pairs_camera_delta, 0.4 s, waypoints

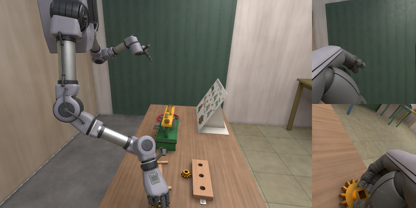R 16 374 706, 1 93 36, 45 32 -83, 19, tips 15 29 124, 22 64 125, 5 63 125, -11 40 63, -27 38 57. L -57 -388 1502, 50 40 77, 29 76 -58, 96, tips 15 12 123, 26 -105 124, 5 -106 125, -16 -106 122, -40 -102 103. Base. Camera 1429, 0 -93 -36

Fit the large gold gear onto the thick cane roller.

R: position x=+0 y=-28 z=-7 rotation rx=+0.1 ry=+0.0 rz=+0.0 grip=-15 thumb thumb_x=+4 thumb_y=+32 thumb_z=-13 index index_x=-1 index_y=-16 index_z=-6 middle middle_x=+0 middle_y=-16 middle_z=-7 ring ring_x=+0 ring_y=+0 ring_z=-4 little little_x=+0 little_y=+0 little_z=-2 | L: position x=+0 y=+0 z=+0
